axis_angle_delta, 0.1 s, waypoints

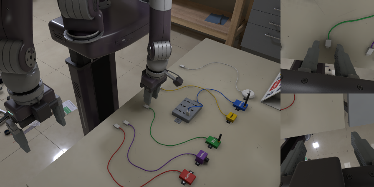R 239 -499 227, 0 0 -100, 0 -100 0, 94. L 264 -83 61, -12 0 -99, -2 -100 0, 33. Base. Camera 678 -666 717, -47 58 -66, 78 63 0

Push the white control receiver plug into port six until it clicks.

right position: 0.0 -0.1 -0.1
left position: -0.3 -0.5 -1.6; rotation: 0.06 0.59 0.81 5.0
base: 0.0 0.0 0.0
